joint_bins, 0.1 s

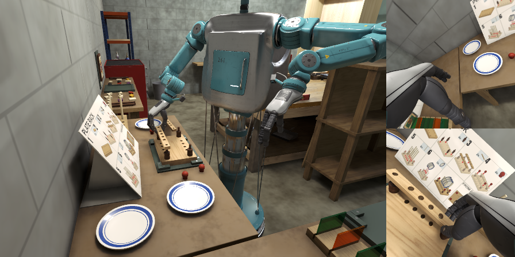R joints 26 34 -56 114 4 -87 84, 412 -170 100, -1 9 -100, 92 -40 -4, 19, tips 15 28 124, 24 63 126, 6 61 125. L joints 56 88 -72 128 47 -51 55, 401 369 243, 0 0 -100, -100 0 0, 96, tips 15 12 123, 21 -106 124, 4 -106 125. Torso joints 425. Base. Camera 1000 613 516, -67 -63 -39, -69 72 1

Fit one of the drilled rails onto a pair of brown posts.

129 129 125 128 127 129 130 11 128 128 128 128 128 128 128 128 128 128 128 128 128 128 128 128 255 128 128 128 128 128 128 128 128 128 128 128 128 128
